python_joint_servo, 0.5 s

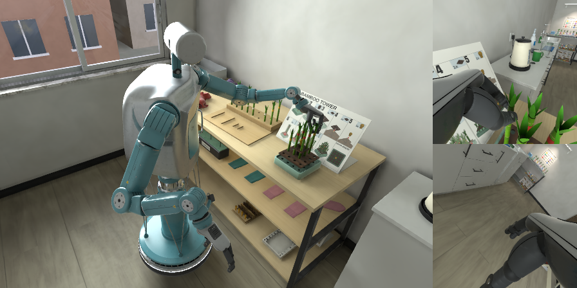R joints -18 27 38 129 25 -83 23, 324 -502 58, 0 -1 -100, 82 -58 0, 96, tips 15 -12 123, 21 106 124, 4 106 125. L joints 66 21 -34 63 60 -56 36, 707 133 202, 7 -69 -72, -100 -9 -1, 2, tips 16 -34 124, 16 -55 126, 7 -45 63. Torso joints 296. Base. Camera 372 -1024 879, -10 81 -57, 99 14 2
right.servo_j([-0.306, 0.470, 0.665, 2.252, 0.434, -1.442, 0.407])
right.gripper.move(0.096)
right.move_thumb(0.015, -0.012, 0.123)
right.move_index(0.021, 0.106, 0.124)
right.move_middle(0.004, 0.106, 0.125)
left.servo_j([1.150, 0.375, -0.593, 1.106, 1.056, -0.971, 0.627])
left.gripper.move(0.002)
left.move_thumb(0.016, -0.034, 0.124)
left.move_index(0.016, -0.055, 0.126)
left.move_middle(0.007, -0.045, 0.063)
torso.move(0.296)
base.move(0.000, 0.000, 0.000)

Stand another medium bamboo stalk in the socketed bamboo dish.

left.servo_j([1.127, 0.372, -0.591, 1.096, 1.057, -0.948, 0.608])
left.gripper.move(0.001)
left.move_thumb(0.017, -0.045, 0.121)
left.move_index(0.018, -0.043, 0.122)
